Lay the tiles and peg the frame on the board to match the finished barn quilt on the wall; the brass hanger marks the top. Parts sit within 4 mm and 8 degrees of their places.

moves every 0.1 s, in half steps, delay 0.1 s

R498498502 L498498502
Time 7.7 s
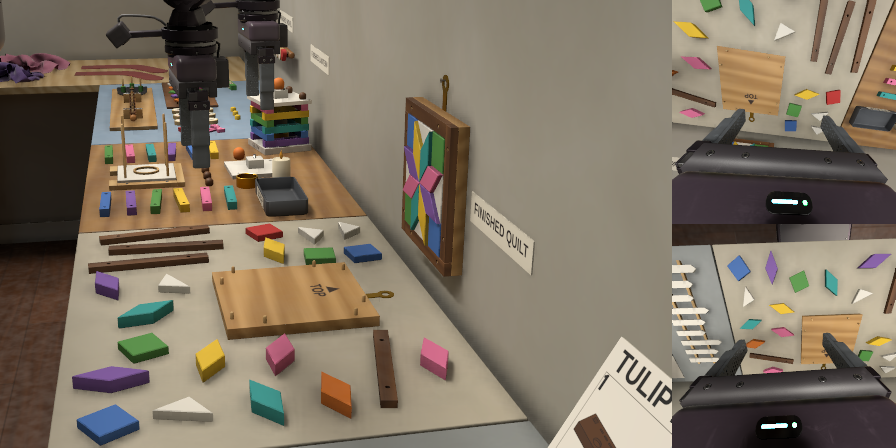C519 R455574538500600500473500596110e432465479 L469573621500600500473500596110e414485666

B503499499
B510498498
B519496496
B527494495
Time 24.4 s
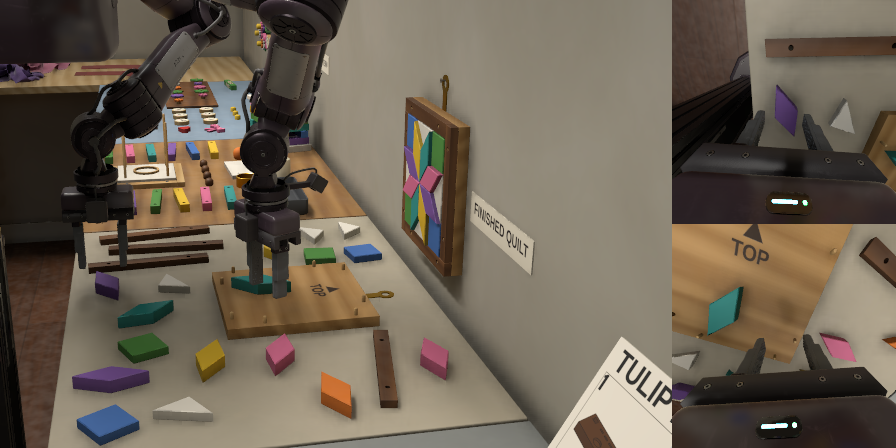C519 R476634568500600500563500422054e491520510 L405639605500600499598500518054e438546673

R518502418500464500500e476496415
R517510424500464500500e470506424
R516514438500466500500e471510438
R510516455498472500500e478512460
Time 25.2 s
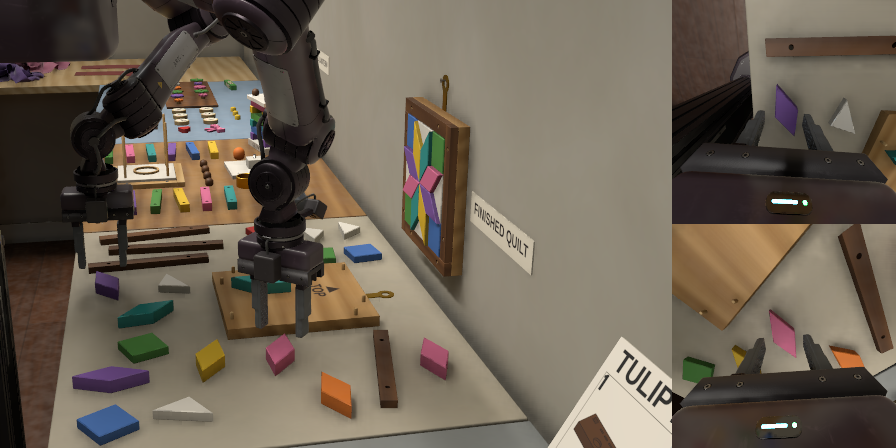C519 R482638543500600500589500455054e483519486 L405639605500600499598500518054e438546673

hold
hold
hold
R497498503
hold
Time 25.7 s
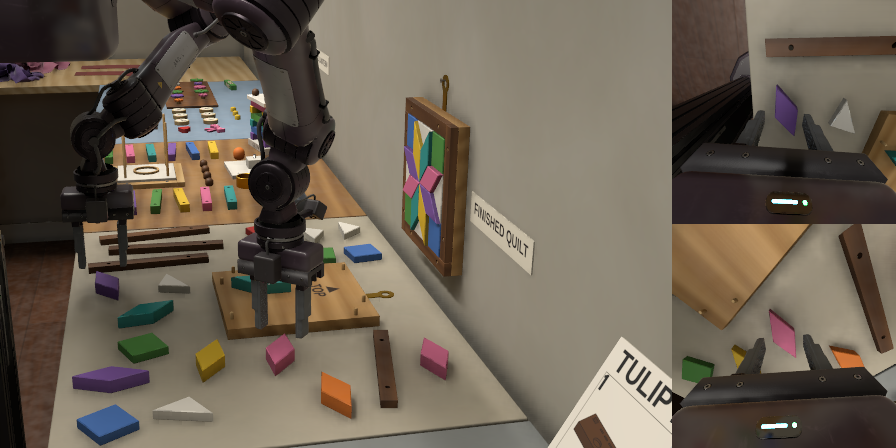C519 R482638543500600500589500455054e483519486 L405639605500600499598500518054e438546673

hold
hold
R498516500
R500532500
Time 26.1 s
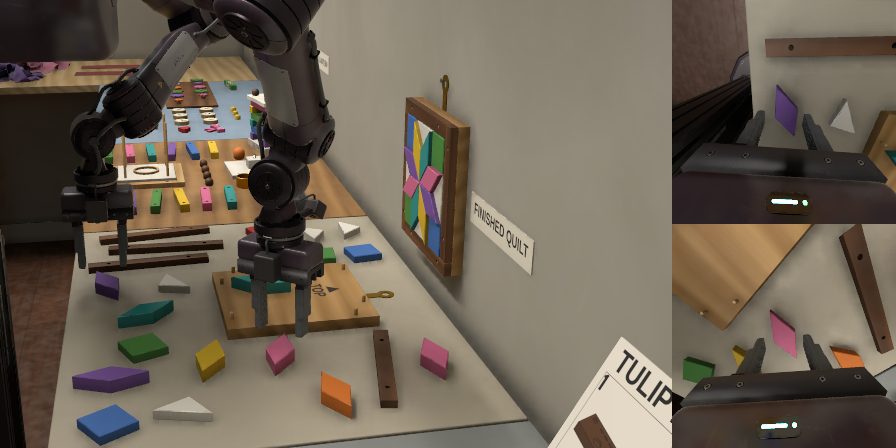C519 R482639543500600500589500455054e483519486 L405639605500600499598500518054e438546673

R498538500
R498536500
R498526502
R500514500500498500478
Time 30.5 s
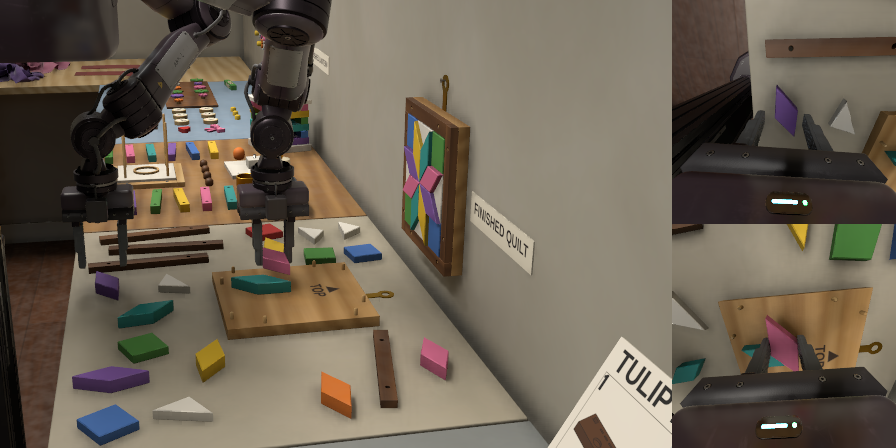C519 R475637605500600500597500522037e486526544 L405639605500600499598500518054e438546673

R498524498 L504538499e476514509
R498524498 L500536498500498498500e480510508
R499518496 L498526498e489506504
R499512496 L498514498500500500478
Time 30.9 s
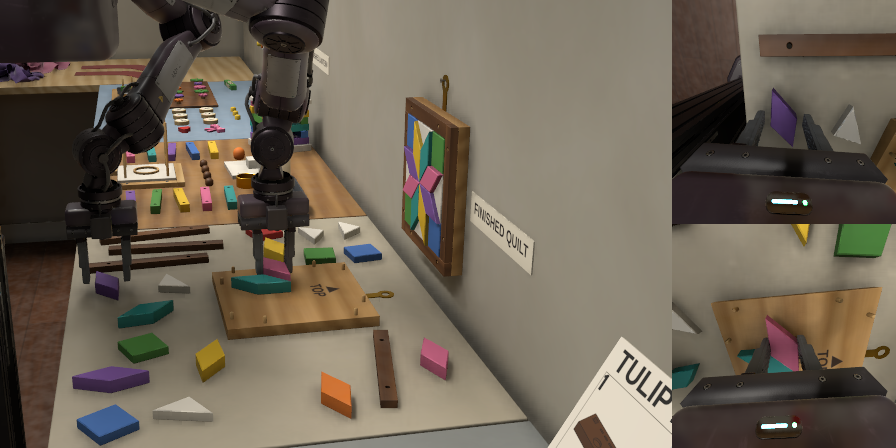C519 R475642605500600500597500522037e485529545 L406646605501600500598499519054e433549674

R499506496 L498506498
R499502496500500500510
R499500496500500500507
R498500498
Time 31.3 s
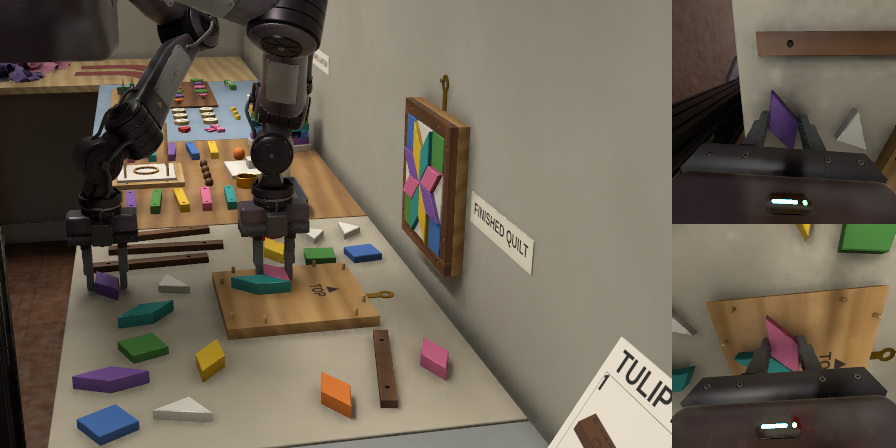C519 R475644604500600500597500522037e484530545 L406648605500600500598500519038e433550674

hold
L498500498500500500494
hold
hold
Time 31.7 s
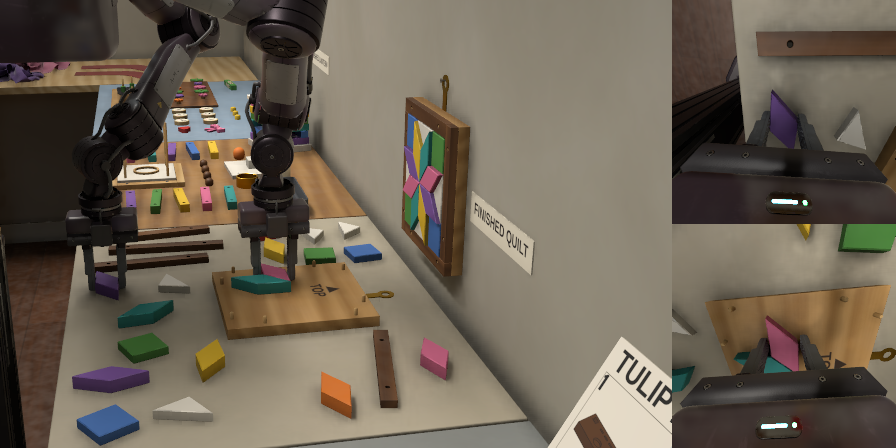C519 R475644604500600500597500522044e484530545 L406648605500600500598500519037e433550674

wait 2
R498494498
R498486498
R498474498
R499464496500500500510 L498498498
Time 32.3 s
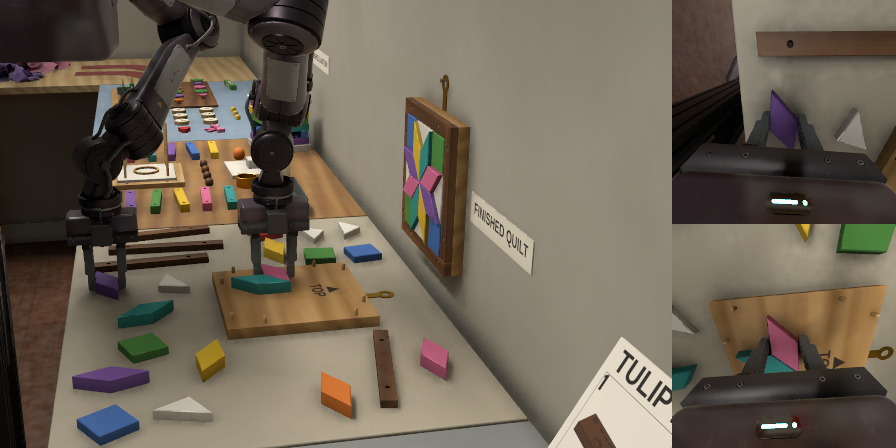C519 R475642604500600500597500523044e485529545 L406648605500600500598500519037e433550674

R496462481 L498494498
R492464463500498500500 L498488498
R484478443 L498474500
R479492426500498500500 L500460498
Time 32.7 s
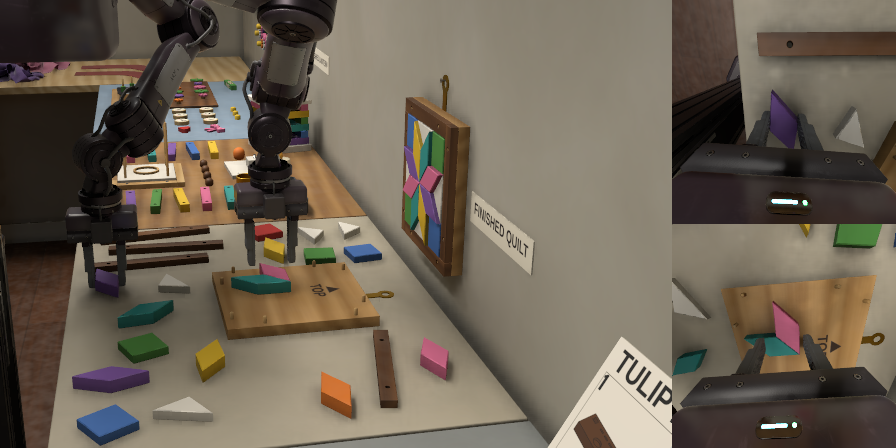C519 R474634599500600500597500523054e488524540 L406647605500600500598500519037e432550675

R478500413 L516452500500506498500
R476500407500498500500 L533452499500514500500e509486504
R474500404500496500500 L555462500502518500500e525482497
R476500405 L572476499502522500500e532476495
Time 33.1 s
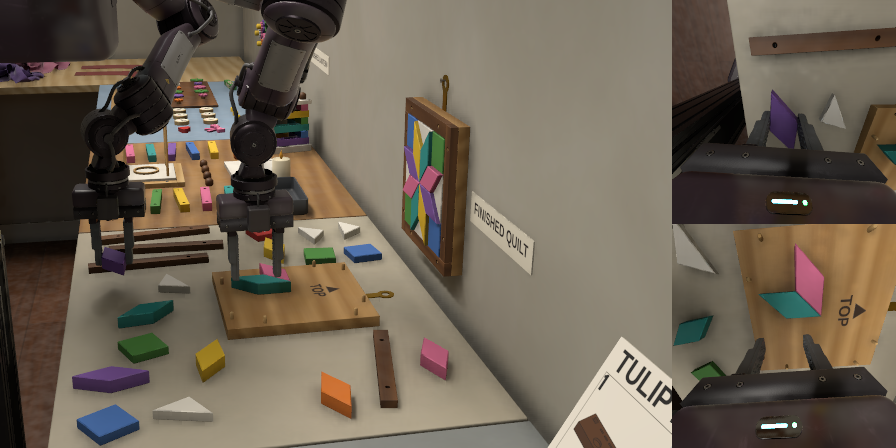C519 R469634580500600500597500525054e491522525 L411636605500600499599500512037e432547677

R476500403500498500500e496494415 L586488501500524500500e533468497
R474500404500498500500e485506402 L594496502500524500500e535466498
R472500404500498500500e471514389 L596498503500524498500e534468495
R474500406500498500500e459512387 L596498503500524498500e530468492
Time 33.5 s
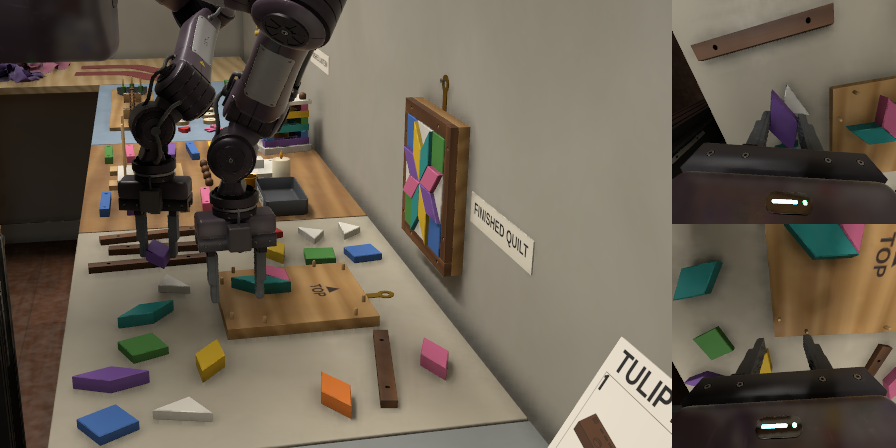C519 R464634559500600501596500527054e490521506 L431634606500600500600500494037e439541677

R476506413e450512395 L596498503500522500500e529470490
R480512424498498500500e446512408 L598498501500522500500e529474488
R484516441498496500500e457508435 L596500503500524498500e528476484
R490516461e468506458 L597498505500524498500e529476482
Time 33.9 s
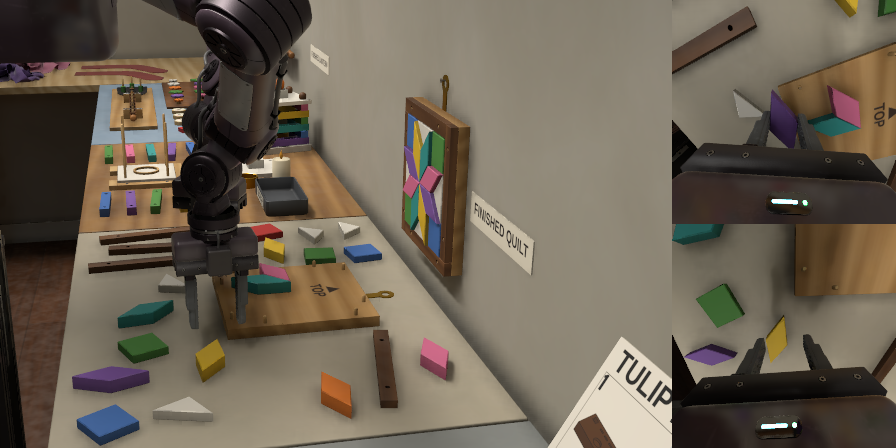C519 R459636541500600500596500528054e479524482 L453634606500600500597500476037e446535674

R492512480e479506475 L597498505500524500500e529478478
R495506493e488508487 L595498505500522500500e528482473
L587498505500522498500e526484473
L575500504500522498500e524486473
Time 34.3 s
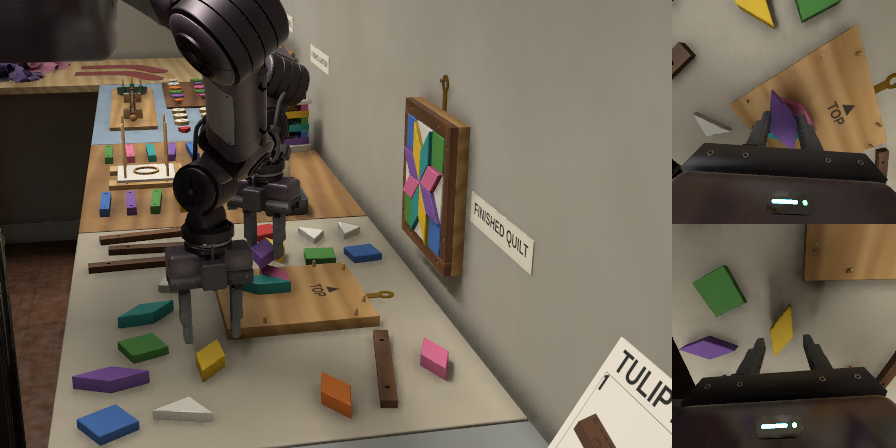C519 R459638537500600500596500529054e473525476 L474634607500600500591500459037e452530669

L557506502498520500500
L536512502500516500500
L520510502500508498500
L506504501
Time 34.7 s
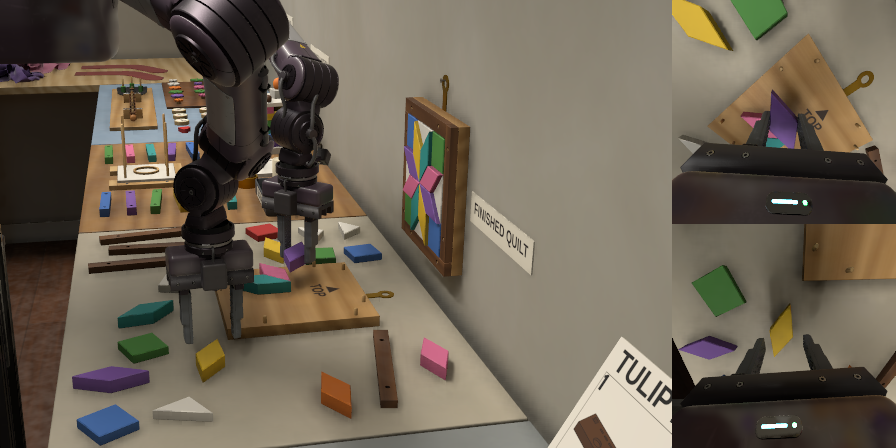C519 R459638537500600500596500529054e473525476 L486636607500600500585500447037e456529664

hold
L498500502500500500500
hold
hold
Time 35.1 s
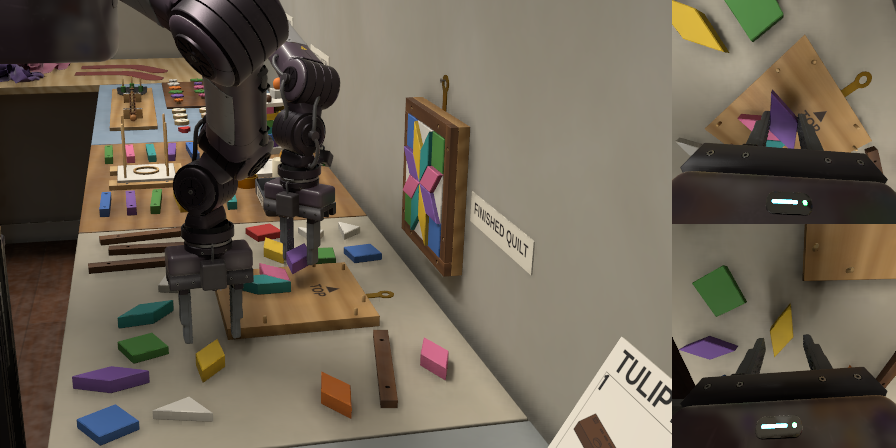C519 R458638537500600500596500529054e473525476 L486636607501600500585500447037e456529663

L498498502
hold
R497498503 L497498503
L497498505
R497500503
R498500502 L498498502
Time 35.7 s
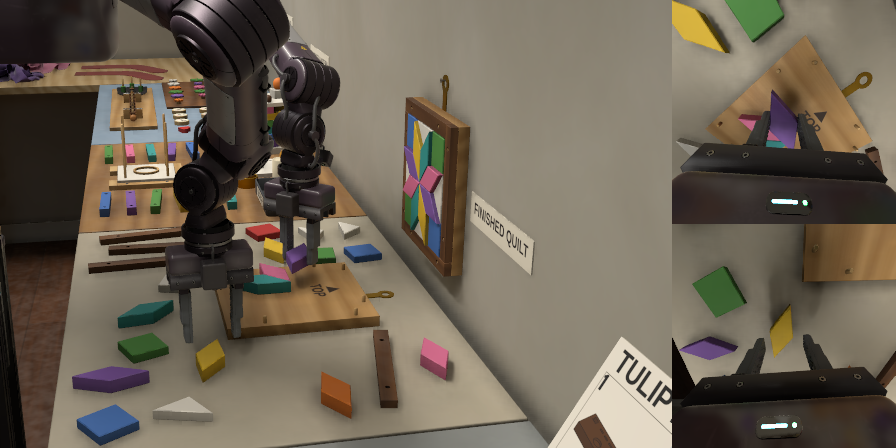C519 R459638537500600500596500529054e474526476 L486636607501600500585500447037e456529664

hold
hold
R496514499500498500500 L498508500
R495530497 L500520502
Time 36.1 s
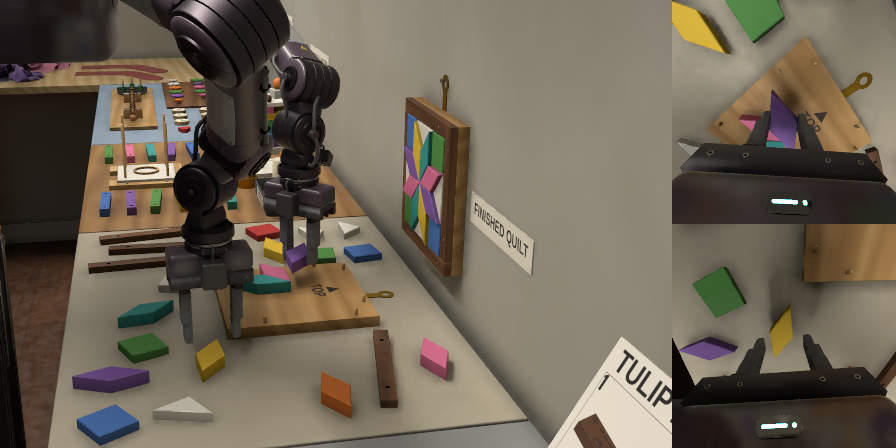C519 R459639537500600500596500529054e474526476 L486636607501600500585500447037e456529664

R497538497 L500526502
R498536500 L498526502
R498526502 L496520499
R496514501500500500478 L494510499
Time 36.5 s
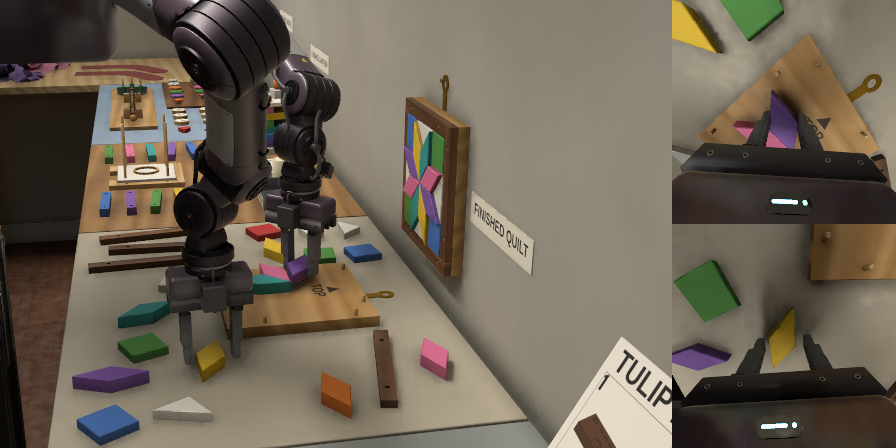C519 R458647537500600500595500530054e474529478 L486642607500600500585500447037e456531662

R498504502 L494504499
R498502502 L497502497500500500510
L496502499500500500507
hold
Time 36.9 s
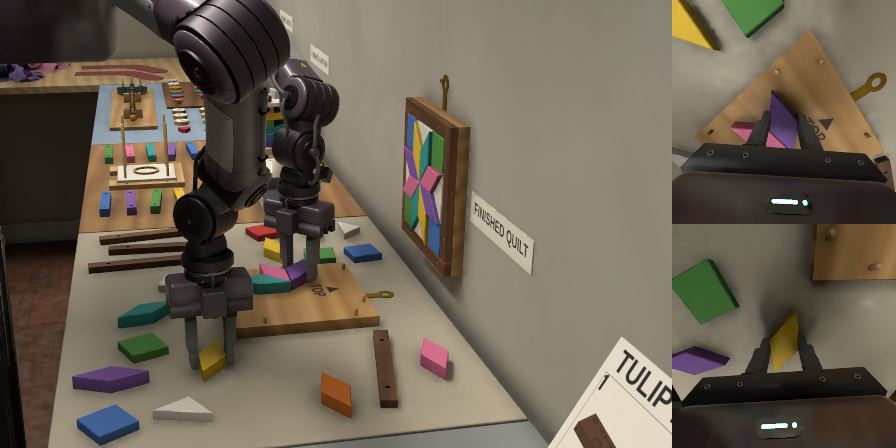C519 R458648537500600500595500530038e474530479 L486644607500600500585500447037e456533661

L498500502
R498500500500500500494
hold
R498498502
R498494502
R500488502
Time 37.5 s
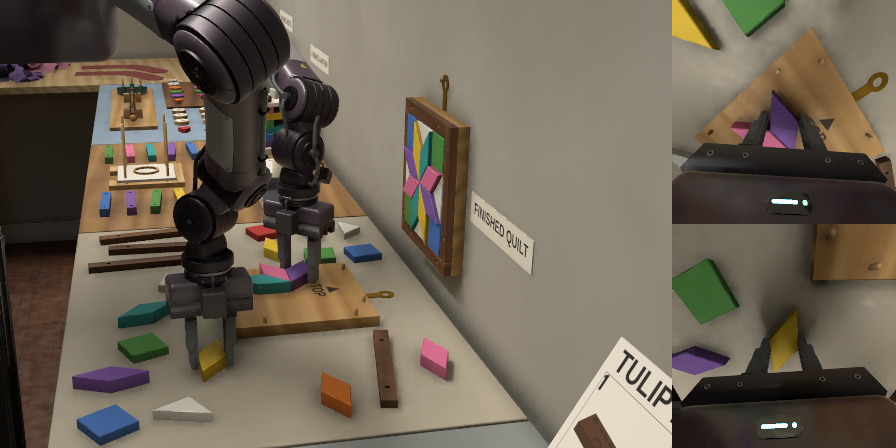C519 R458648537500600500595500530037e474530479 L486644607500600500585500447044e456533661

R500472500 L498494502
R499458504 L498486502
R501452515500510500500 L498474502
R506452528500520500500 L497464503500498500510
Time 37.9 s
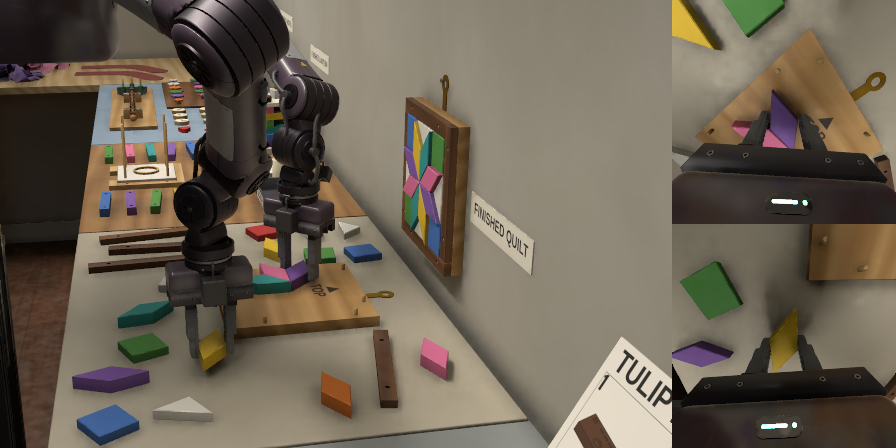C519 R458643537500600500595500530037e473528477 L486643607501600500585500447044e456532661

R510462545498528500500 L494460517500492500500
R513476560498534500500 L489464532500486500500
R517488573500536500500 L483480551498478500500
R519494580500536500500 L477492567500474500500
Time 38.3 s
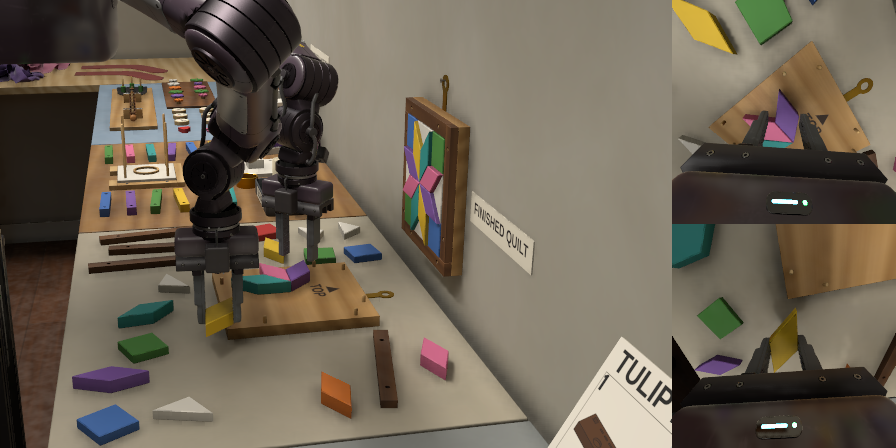C519 R461635546500600500600500510037e477528482 L485635610501600500588500452045e455528667

R519498580500536500500 L473498578500472500500e463486555
R519498580500536498500 L469500583500472500500
R519498580500536498500 L471500586500472500500
R520498578500536500500 L469500583500472500500
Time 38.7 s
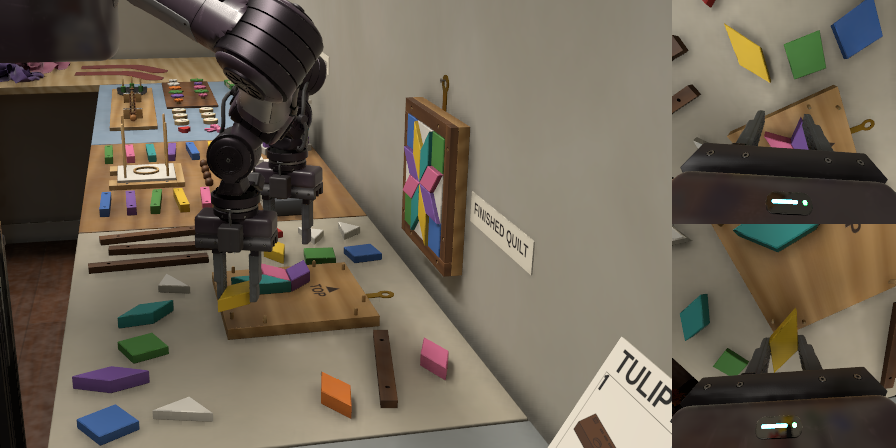C519 R466634564500600500598500482037e482534497 L480634626501600500596499471054e446526680

R521500572500536500500 L473504578500472500500
R517502563500534498500 L477512569500472500500
R512508546502530498500 L483516549500476500500
R508512528502522500500 L487514532500482500500
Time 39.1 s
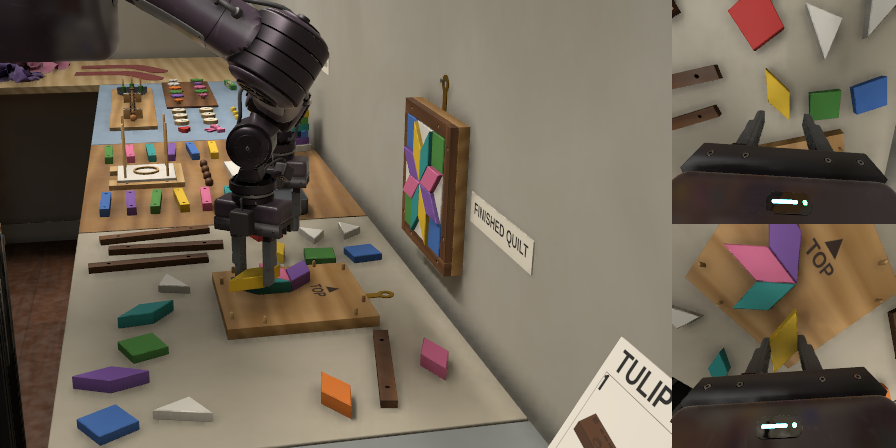C519 R470635580500600500590500457037e483539512 L474635644501600500600499493054e434524691

R505510513500512500500 L493510515500490500500
L497504503
R498500498
R498500498 L498498500
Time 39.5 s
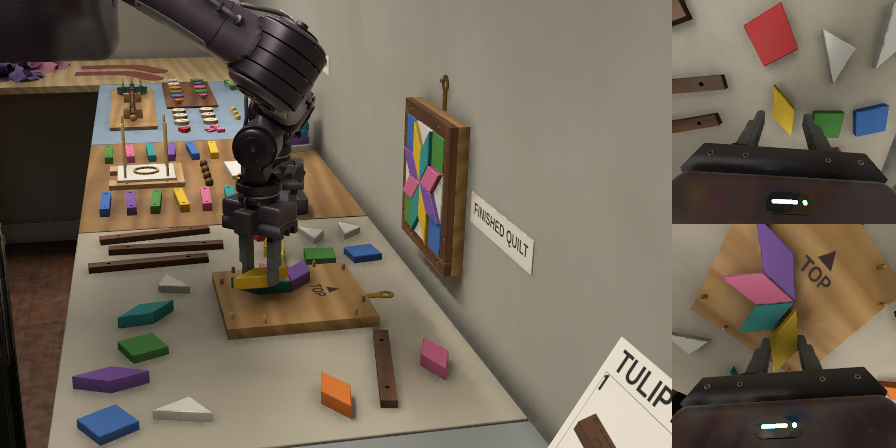C519 R472637584500600500585500447037e482541516 L473638649501600500600499501054e431525693

hold
hold
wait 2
R499498496 L499498496
R499498494 L501498494
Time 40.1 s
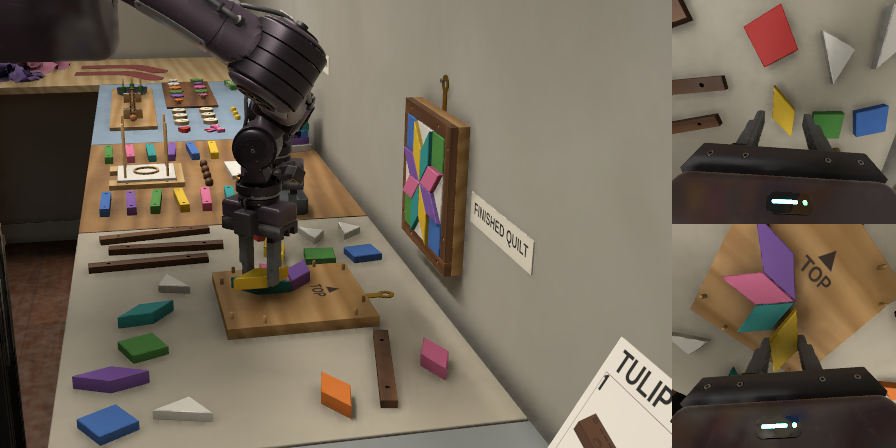C519 R472637584500600500585500447037e482541516 L473638649501600500600499501054e431525693

hold
hold
hold
R500508500 L497516497
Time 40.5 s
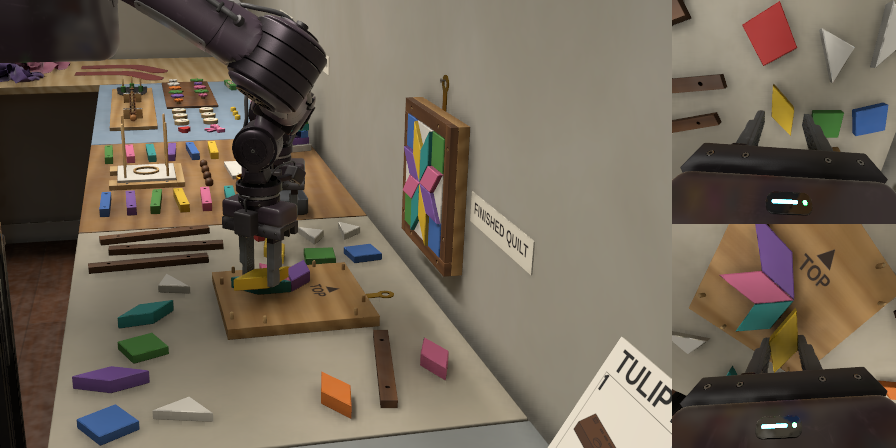C519 R472637584500600500585500447037e482541515 L473638648501600500600499501054e431525693

R502520502 L497534497
R502526502 L498538498
R500524500 L498536500e514514485
R500518500 L498524498
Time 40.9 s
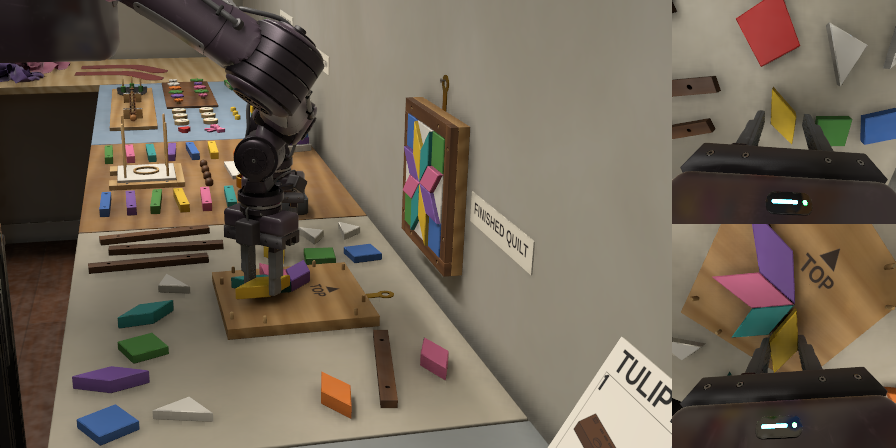C519 R472641584500600499585500447037e482542517 L473645648500600500600500501054e432528691

R500512500 L498512498500500500478
R500504502502500500500 L498506498
R500502502502500500510
R500502498500500500507
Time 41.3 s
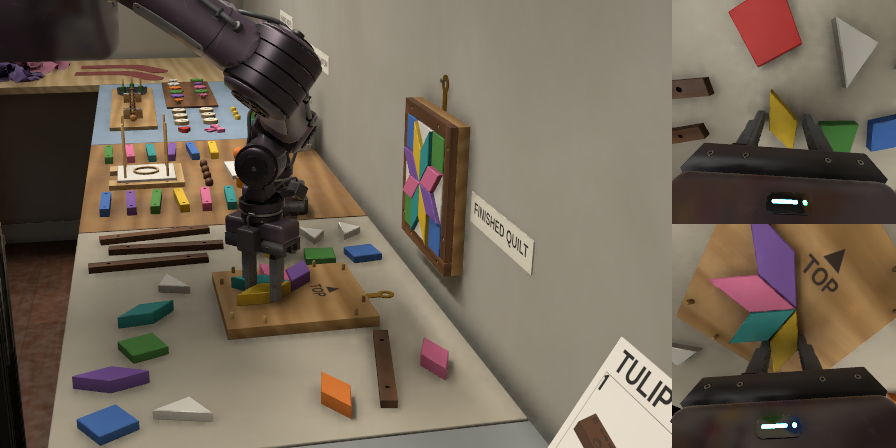C519 R473644585500600500585500447037e481543517 L473648648500600500600500501054e433529689

hold
hold
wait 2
L498498500500500500494
L498494500
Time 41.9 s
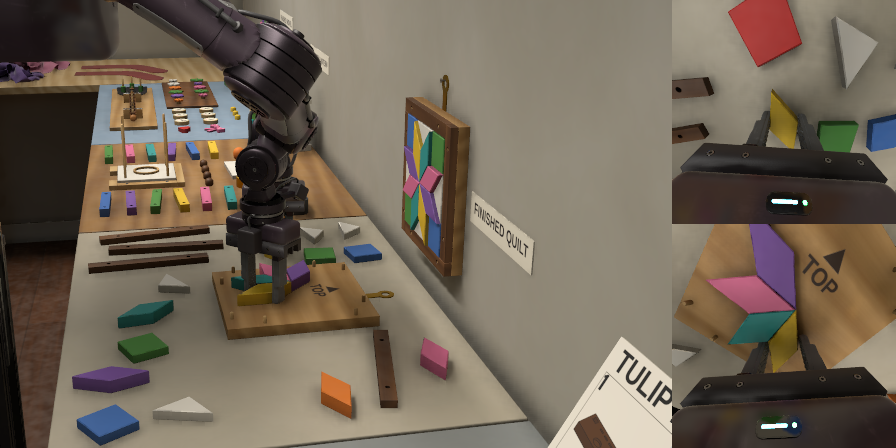C519 R473644585500600500585500447044e481543517 L473648648500600500600500501038e433529689

L498486498
R498494500 L498472498
R498488498 L498460498
R498474498 L502452490500508500500
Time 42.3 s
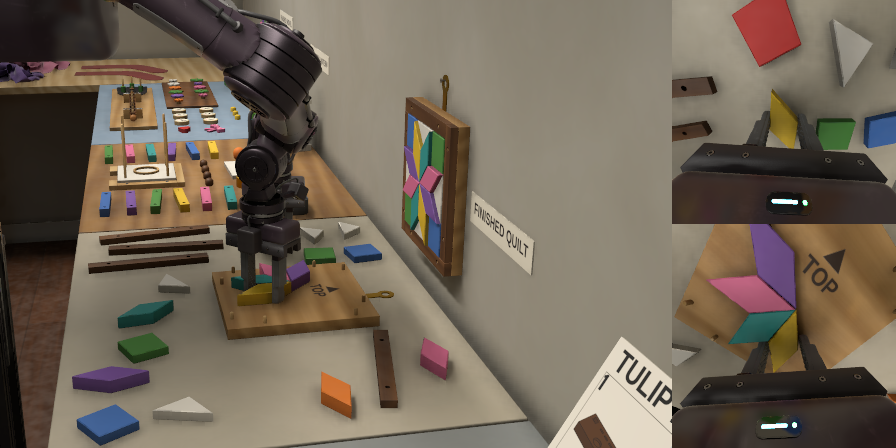C519 R473644585500600500585500447044e481543517 L473645648500600500600500501037e433528690

R497464495500502500510 L506450481502520500500
R489460485500504500500 L510460472502528500500
R480464471500508500500 L514474464500532500500
R467478454500512500500 L518486457500534500500
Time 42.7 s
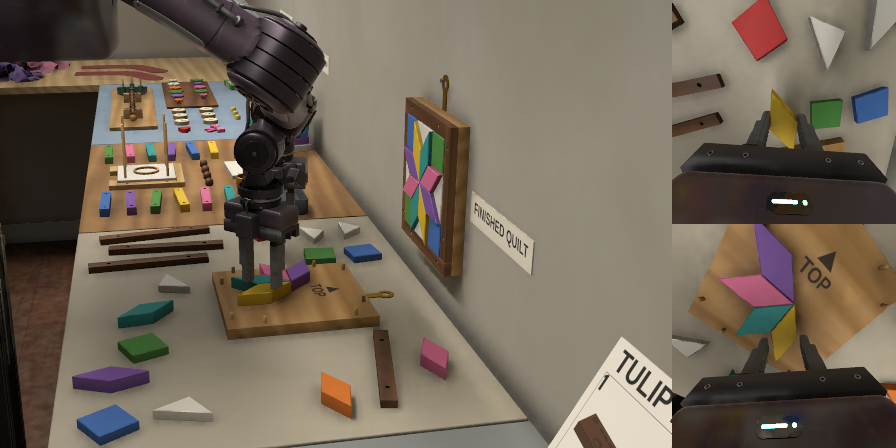C519 R472637584500600500584500446044e482541515 L474636645500600500599500488037e434524691

R456492441500512500500 L519496453500534500500
R446500429500512500500 L521498451500534500500
R442502422500514500500 L521498451500534500500e543500462
R440500421500514500500 L521498453500534498500e541498462
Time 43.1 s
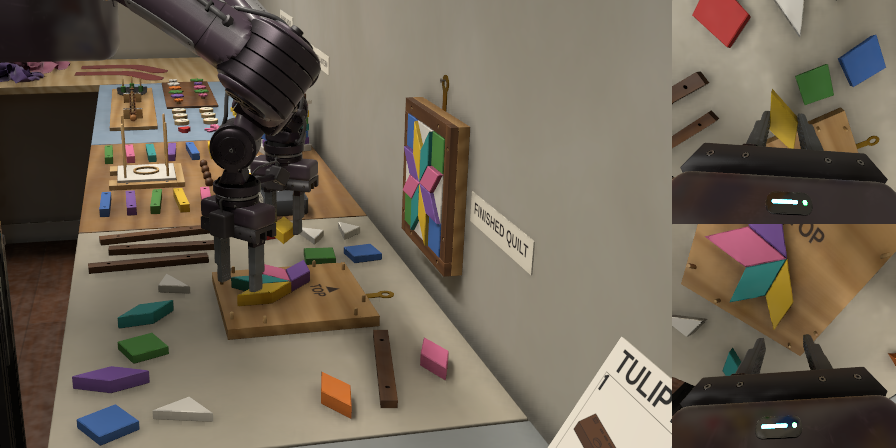C519 R463634572500600500579500439054e480541503 L479634635500600500593500463037e441524685

R442500422500514500500 L521498453500534498500
R442500422500514500500 L520498455500534500500
R442500422500514500500e468480430 L519498453500534500500
R441500424500514500500 L519498453500534500500
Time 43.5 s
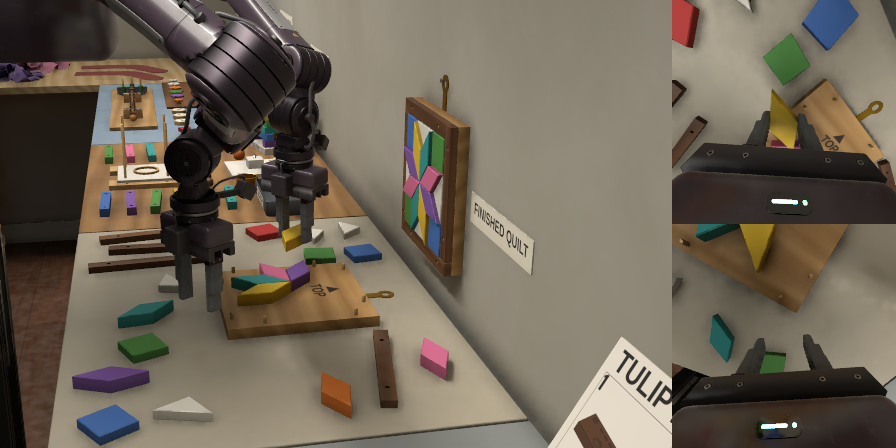C519 R450634554500600500572500430054e473540487 L484634625500600500580500440037e449524677

R441500424500514500500 L520498455500534500500
R439500423500512500500 L520498455500534500500
R441502424500512500500 L521498453500534498500
R446508431500514500500 L520498455500534498500
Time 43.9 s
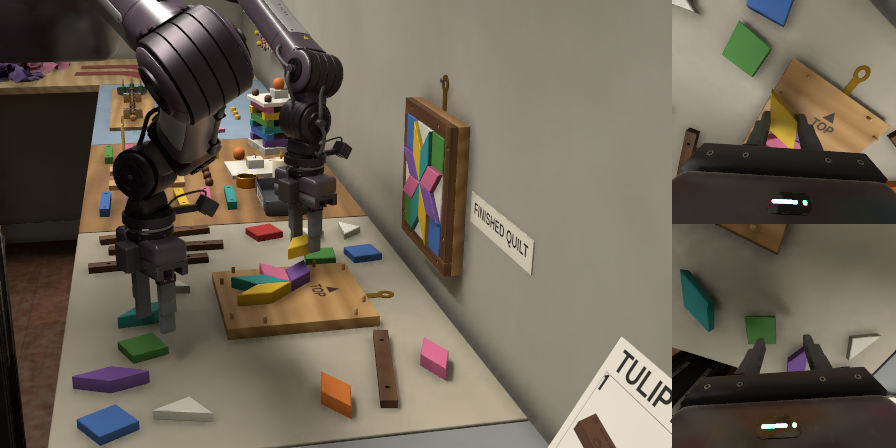C519 R437634537500600500564500423054e464533470 L489634615500600500561500421037e456524668

R454512441500514500500 L520500457500534500500
R465514455500512500500e453476461 L517500461498534500500
R476514470502510498500e461486473 L516500465498534500500
R485510484e478496489 L512506474500528500500
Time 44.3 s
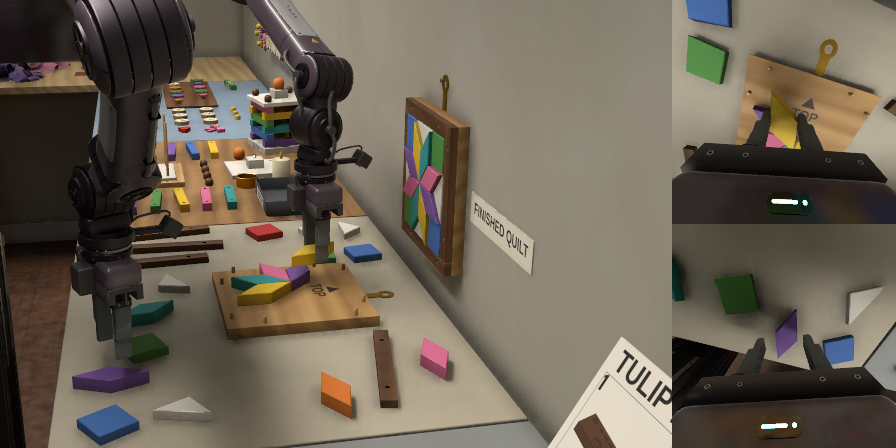C519 R427637524500600500556500417054e452526459 L493634605500600500539500408037e461524658

R495506495e489500495 L506512483500522500500
R498502502500500500500e493502496 L502510492
L500506500500504498500
hold
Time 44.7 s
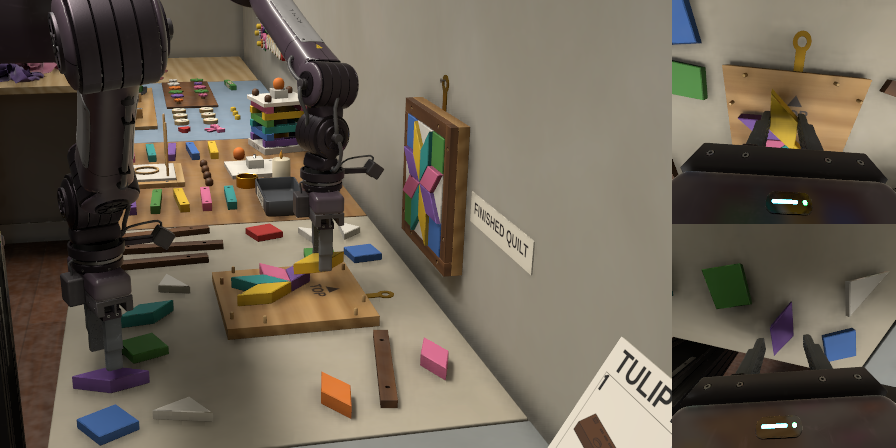C519 R426639521500600501554500416054e449525457 L496636600500600500523500403037e463524652

L496498499500500500500
hold
hold
hold
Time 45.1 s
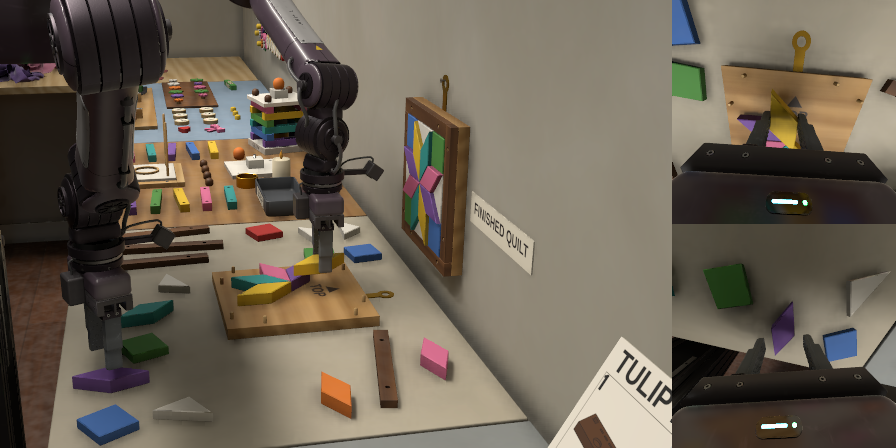C519 R425638522500600501554500416054e449526457 L495636600500600500522500403037e463524652

hold
L497500505
R497500505
hold
L497498503
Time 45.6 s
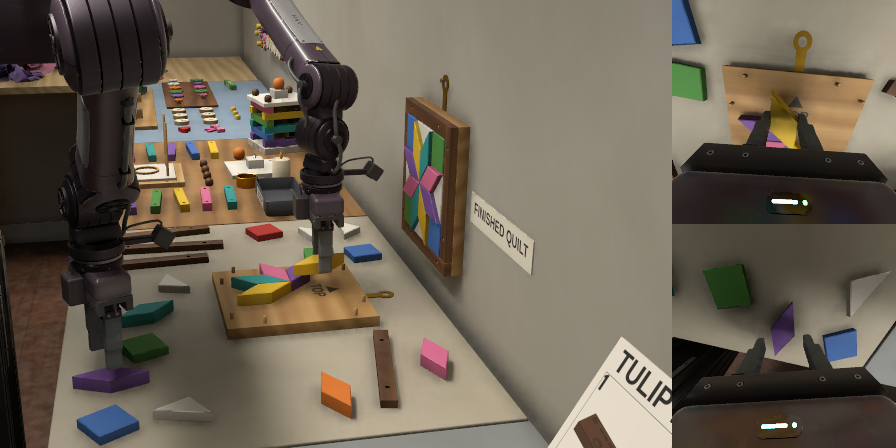C519 R426639522500600501554500416054e449526457 L495637601500600500522500403037e463524652

hold
hold
R496514501 L498508502
R496530501 L498518502
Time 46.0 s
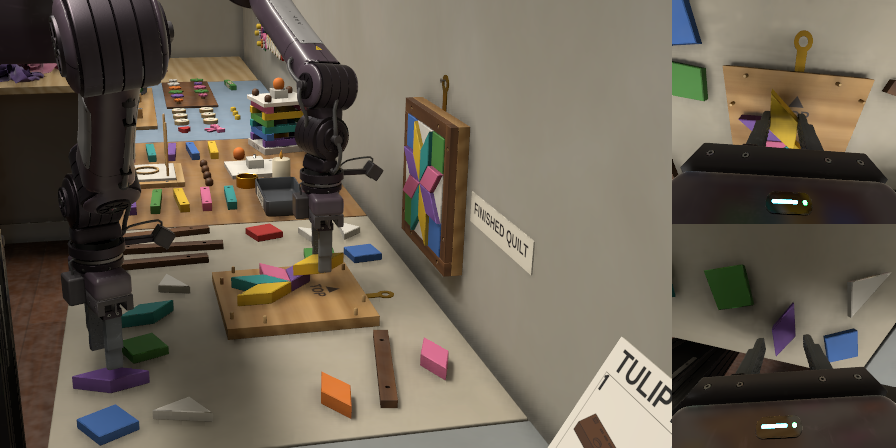C519 R426639522500600501554500416054e449526457 L495637601500600500522500403037e463524652

R496538501 L496524499
R498536502 L498524500
R498524502 L496520501
R498512502500500500478 L496512501
